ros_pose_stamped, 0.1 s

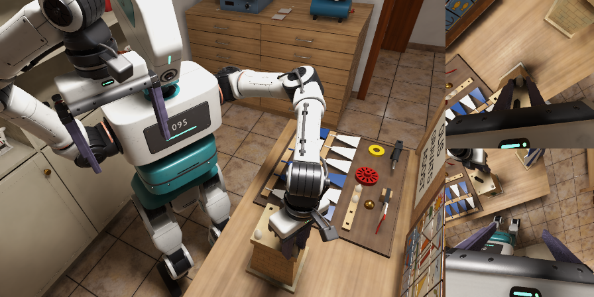R 331 -171 516, 0 0 -100, 0 -100 0, 128. L 553 66 201, 1 1 -100, -3 -100 -1, 34. Base. Camera 776 -234 888, -62 36 -69, 56 82 -8
right_pose: {position: {x: 0.3310, y: -0.1713, z: 0.5163}, orientation: {x: -1.000, y: 0.000, z: 0.000, w: 0.000}}
right_gripper: {position: 0.1280}
left_pose: {position: {x: 0.5530, y: 0.0659, z: 0.2005}, orientation: {x: -1.000, y: 0.015, z: -0.004, w: 0.003}}
left_gripper: {position: 0.0345}
base: {forward: 0.0000, left: 0.0000, turn_left: 0.000}

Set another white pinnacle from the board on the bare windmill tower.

left_pose: {position: {x: 0.5530, y: 0.0659, z: 0.2135}, orientation: {x: -1.000, y: 0.015, z: -0.004, w: 0.003}}
base: {forward: -0.0002, left: 0.0000, turn_left: 0.000}
